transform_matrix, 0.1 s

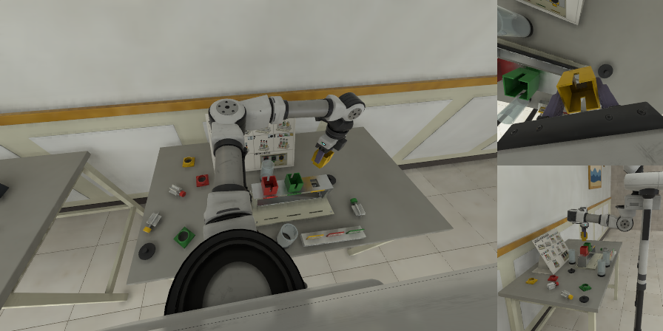R 636 -371 201, 0 -1 -100, 51 -86 1, 52. Base. Head -8 52. Camera 244 -11 708, 61 -9 -79, -15 -99 0
matrix: 0.858 0.514 0.000 0.636 0.514 -0.858 -0.006 -0.371 -0.003 0.005 -1.000 0.201; gripper: 0.052
base: 0.000 0.000 0.000
head: -0.147 0.911

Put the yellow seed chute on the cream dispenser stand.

matrix: 0.965 0.262 -0.004 0.597 0.262 -0.965 0.000 -0.352 -0.004 -0.001 -1.000 0.206; gripper: 0.044
